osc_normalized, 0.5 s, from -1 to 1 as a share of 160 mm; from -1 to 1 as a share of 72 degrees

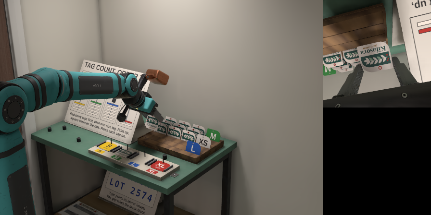R 685 200 103, 67 12 -73, -18 98 0, 60. Camera -355 -1072 786, 60 71 -37, 76 -65 -2

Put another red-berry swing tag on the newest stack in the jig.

[-0.398, -0.065, -0.125, -0.080, 0.420, -0.001, -0.04]
